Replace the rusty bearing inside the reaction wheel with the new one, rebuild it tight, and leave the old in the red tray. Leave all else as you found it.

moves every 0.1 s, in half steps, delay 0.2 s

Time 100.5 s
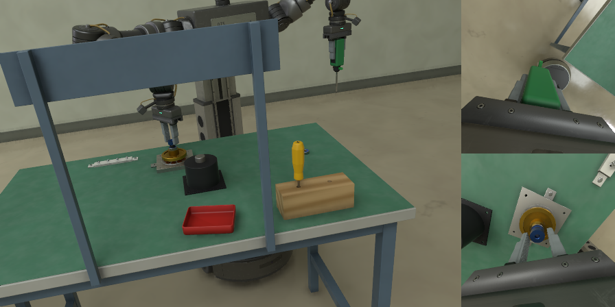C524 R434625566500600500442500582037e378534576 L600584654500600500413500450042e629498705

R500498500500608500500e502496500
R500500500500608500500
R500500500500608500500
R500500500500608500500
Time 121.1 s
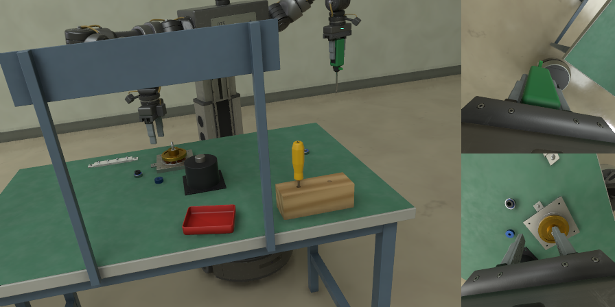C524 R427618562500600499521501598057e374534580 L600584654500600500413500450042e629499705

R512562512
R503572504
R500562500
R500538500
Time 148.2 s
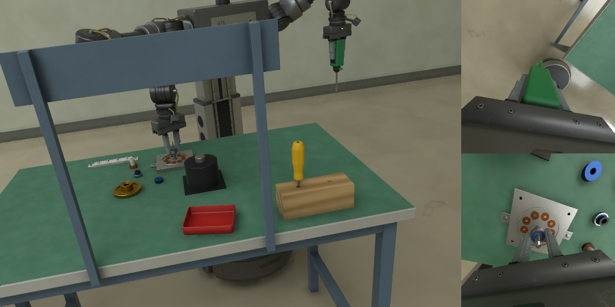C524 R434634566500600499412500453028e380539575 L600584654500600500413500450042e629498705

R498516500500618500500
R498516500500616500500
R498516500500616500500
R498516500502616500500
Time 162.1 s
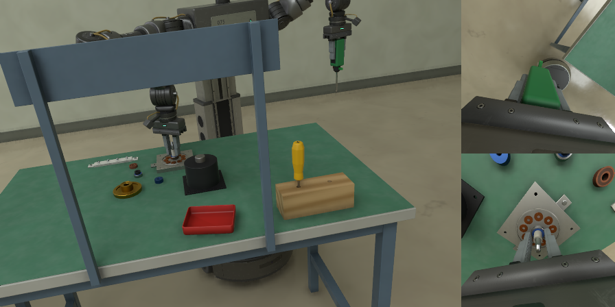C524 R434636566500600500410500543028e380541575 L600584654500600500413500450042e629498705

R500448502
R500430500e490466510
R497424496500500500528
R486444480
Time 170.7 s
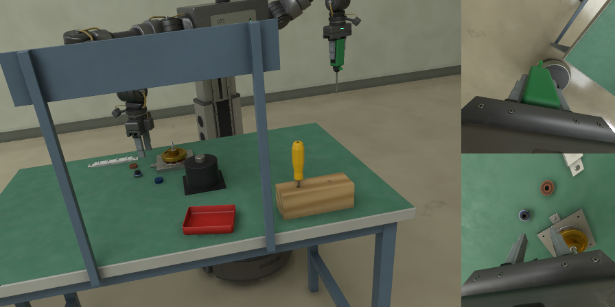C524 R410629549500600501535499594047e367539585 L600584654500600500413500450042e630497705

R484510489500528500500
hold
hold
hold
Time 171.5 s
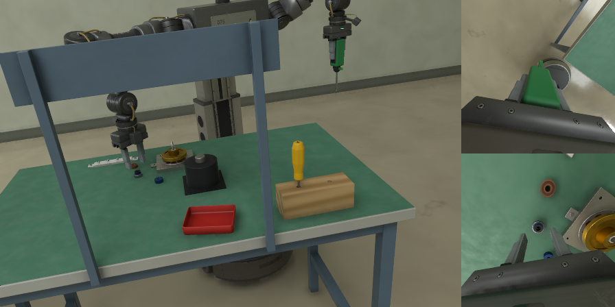C524 R405636546500600500563500577047e368541585 L600584654500600500413500450042e629497705

R500524500
hold
hold
R500498502498500500473
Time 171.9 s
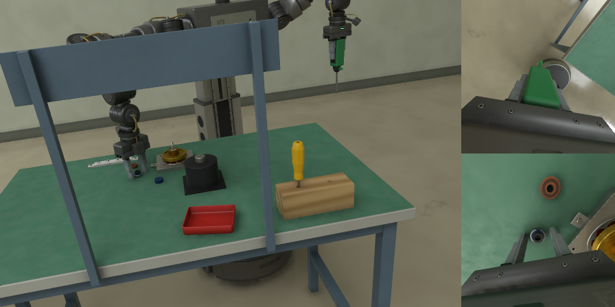C524 R404644546500600500563500577047e369543584 L600584654500600500413500450042e629497705

hold
R500500500
hold
hold
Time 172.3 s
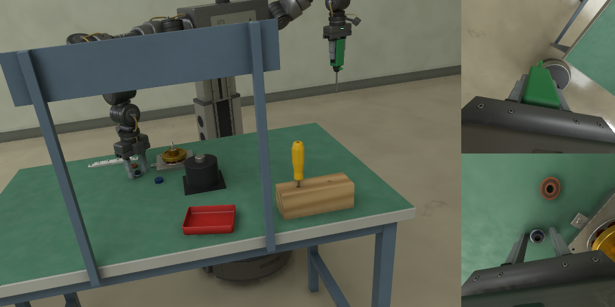C524 R404643546500600500563501577033e369543584 L600584654500600500413500450042e629497705

hold
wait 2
R500476500
R503448504
R514424512
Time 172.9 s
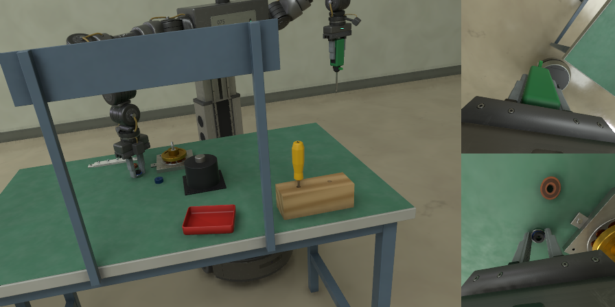C524 R404642546500600500563501577029e368542584 L600584654500600500413500450042e629497705

R529414523
R549420536
R565434545
R577452553
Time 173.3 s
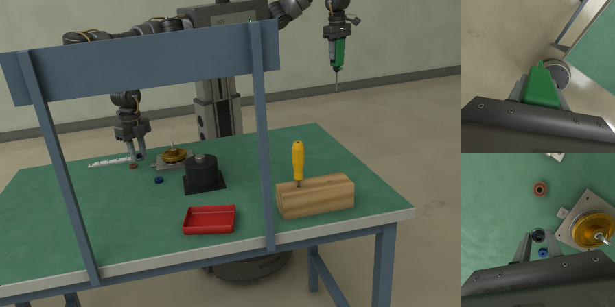C524 R410625550500600499563501577029e366539587 L599584654500600500413500450042e629497705

R584466558
R582482558e546470463
R572496552e546470463
R551512535
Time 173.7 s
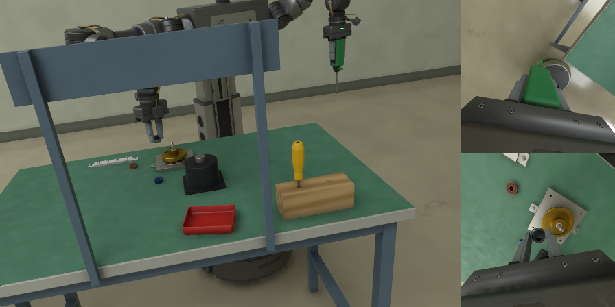C524 R427618561499600499563501577029e372534581 L600584654500600500413500450042e629497705

R526526520
R507520507
R500508502
hold
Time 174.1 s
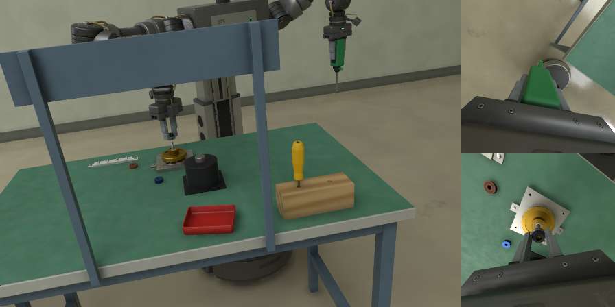C524 R434621566499600500563501577029e378533576 L600584654500600500413500450042e630497705

hold
R500508500
R500518498
R500526498
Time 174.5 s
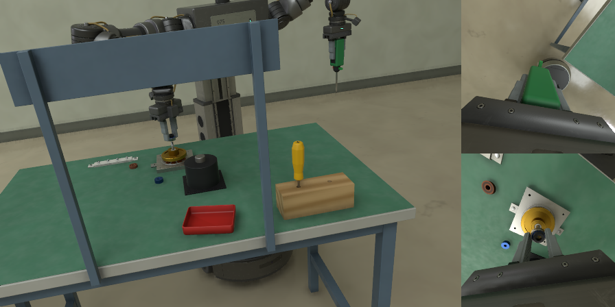C524 R434622566500600500563501577029e378533576 L600584654500600500413500450042e630497705

R500528500
R498518500
R498508500
R500502500
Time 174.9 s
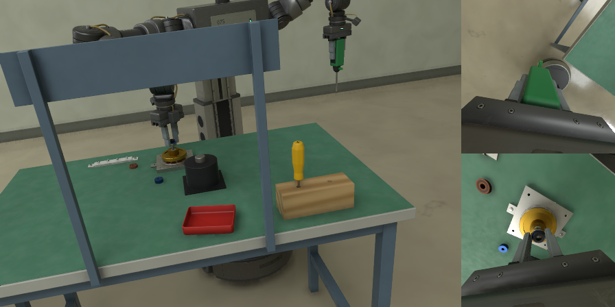C524 R434627566500600500563500577029e379536576 L599584654500600500413500450042e630497705

hold
R500502500500492498500
R500506500500454500500
R502510500500412500500
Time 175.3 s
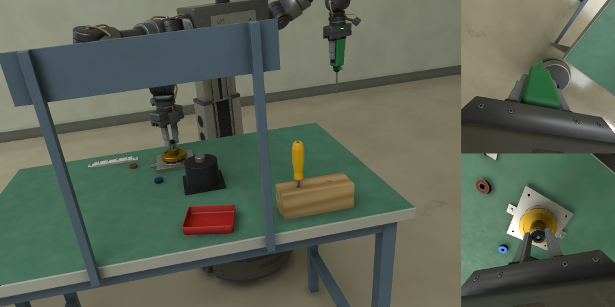C524 R434627566500600499562500579029e378536576 L600584654500600500413500450042e630497705

R502510500500388500500e508496497
R502510500502384500500
R502510500500386500500
R502510500500384500500
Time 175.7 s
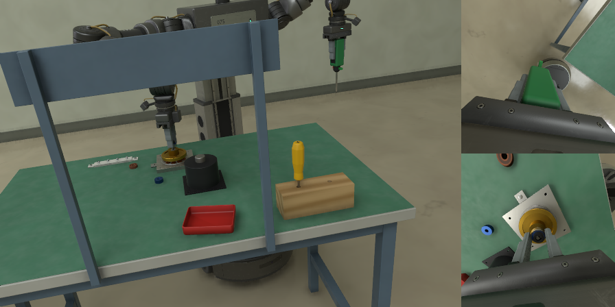C524 R434628566500600500496500600028e379535576 L599584654500600500413500450042e629497705

R502512500500382500500
R502512502500382500500e506498497
R502512502500382500500
R502512502502384500500
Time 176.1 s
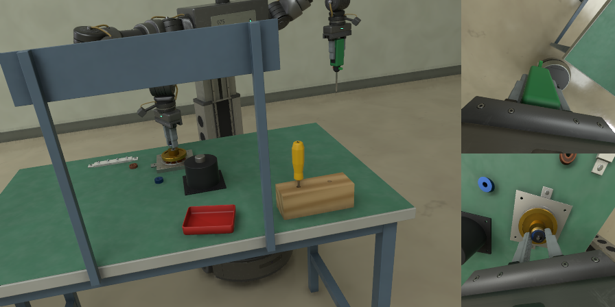C524 R434628566500600499423500564028e379535575 L599584654500600500413500450042e629498705

R502512502502382500500
R502514502502382500500
R503514504500384498500e502502500
R503514504502384498500e500500500
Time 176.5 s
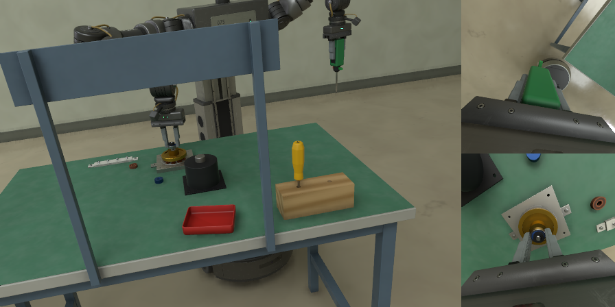C524 R434629566499600499401499487028e380536575 L599584654500600500413500450042e629498705

R501514504502384500500e504500497
R501514504502384500500
R501514504502382500500
R501512504502384500500
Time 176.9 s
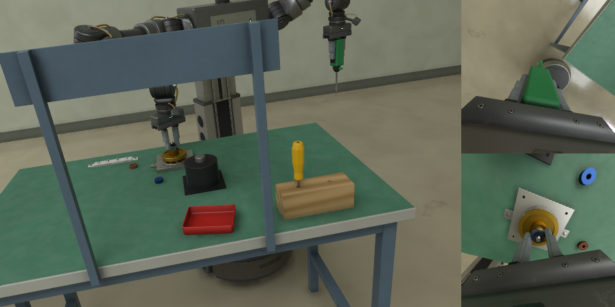C524 R434630566500600499443499418028e380535575 L600584654500600500413500450042e630497705

R501512504502382500500e500504500
R498510502502384500500e504496499
R498508502502382500500
R498508502502392500500
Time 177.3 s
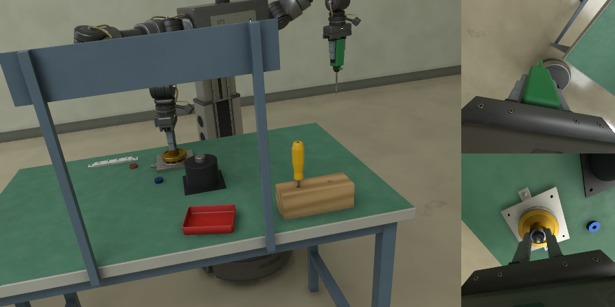C524 R434630566500600499522499402028e380535575 L600584654500600500413500450042e629498705

R498508502500430500500
R498506502
hold
R498506502502498502500
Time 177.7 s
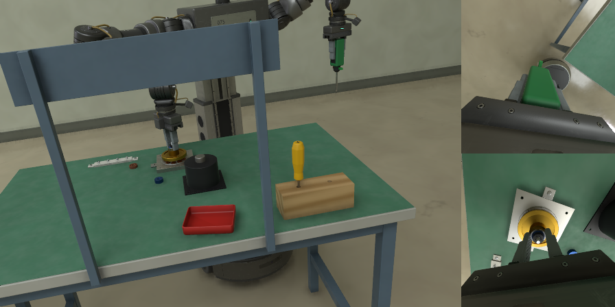C524 R434631566501600499567499426028e380535575 L600584654500600500413500450042e629498705

hold
hold
R498506502502500500514
hold
hold
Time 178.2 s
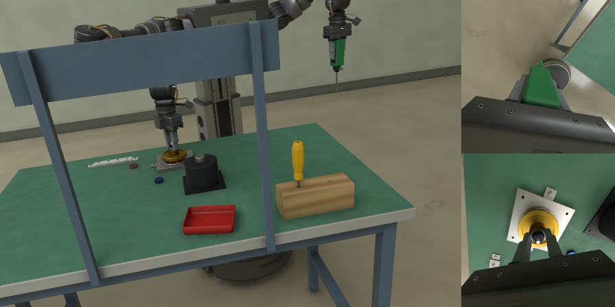C524 R434631566500600499567499426028e380535575 L600584654500600500413500450042e629498705

hold
R500498500
R500472502
R500446500500500500504
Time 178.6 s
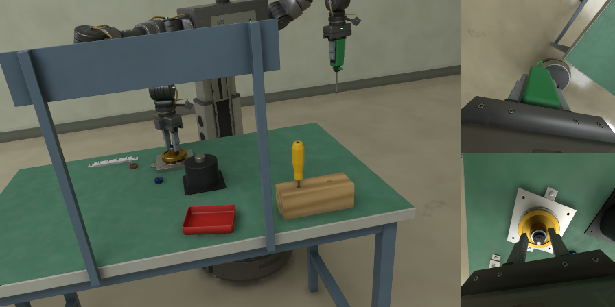C524 R434631566500600500567500426042e380536575 L599584654500600500413500450042e629498705

R497428494500502500500
R495430483500508500500
R489462453500512500500
R482502426500516500500e506494497
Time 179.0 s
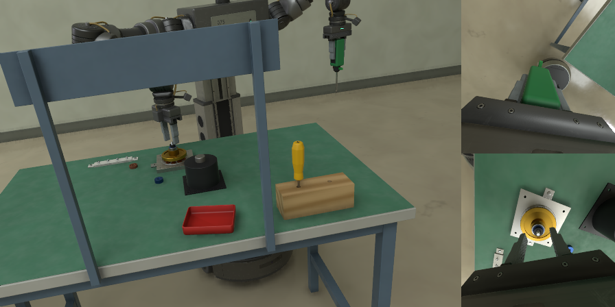C524 R433620566500600500566500425046e377531578 L600584654500600500413500450042e629498705

R478538411500518500500
R477556407500520500500
R477564409500522502500
R478564413498520500500
